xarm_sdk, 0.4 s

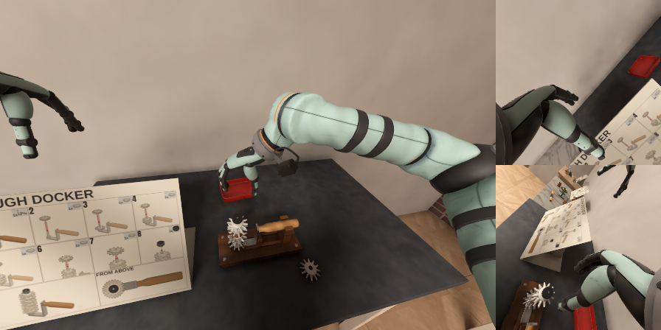R 466 -40 264, -1 0 -100, 41 91 0, 56, tips 13 4 106, 20 71 105, 5 74 105. L 490 275 396, 0 0 -100, -100 0 0, 81, tips 13 10 103, 18 -89 104, 3 -90 105. Base. Camera 185 -12 531, 81 -13 -58, -14 -99 3
right.set_servo_cartesian([466.2, -39.7, 264.3, -179.8, -0.7, 155.5])
right.set_gripper_position(590)
right.move_thumb(12.9, 3.7, 105.9)
right.move_index(19.6, 70.6, 105.5)
right.move_middle(5.3, 73.9, 105.3)
left.set_servo_cartesian([489.6, 275.4, 396.2, 179.9, -0.2, -89.9])
left.set_gripper_position(850)
left.move_thumb(12.7, 10.3, 103.3)
left.move_index(17.8, -89.0, 104.3)
left.move_middle(3.5, -89.5, 105.2)
base.move(0.0, 0.0, 0.0)

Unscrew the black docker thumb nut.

right.set_servo_cartesian([465.6, -32.8, 202.4, -180.0, -0.7, 155.4])
right.set_gripper_position(399)
right.move_thumb(12.9, 11.3, 104.6)
right.move_index(19.6, 65.0, 105.0)
right.move_middle(5.3, 65.5, 104.8)
left.set_servo_cartesian([489.2, 274.9, 396.6, 179.9, -0.1, -89.9])
base.move(-0.1, 0.0, 0.0)
